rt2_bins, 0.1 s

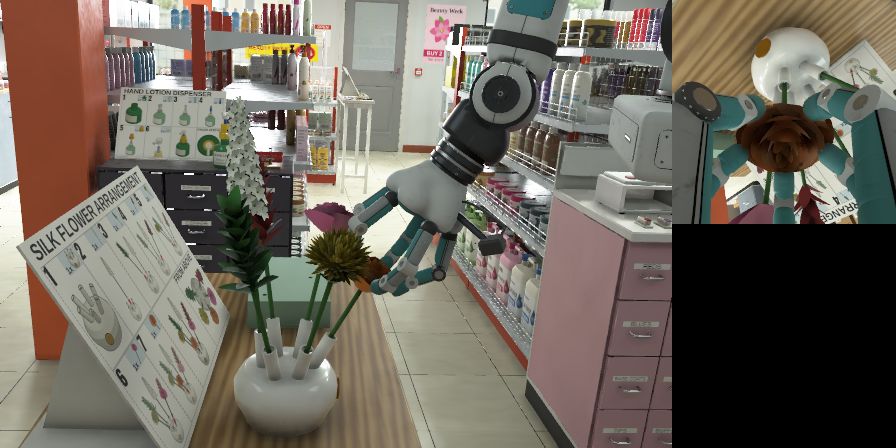R 444 278 205, 52 12 -85, 83 16 53, 57, tips 0 -36 146, 34 -10 146, 21 30 146, -21 30 146, -37 -11 146. Base. Camera 279 984 467, 28 -92 -28, -95 -31 4

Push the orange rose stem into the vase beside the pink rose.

0 129 128 127 128 128 128 187 128 128 128 128 128 128 128 128 128 128 128 128 128 128 128 128 128 128
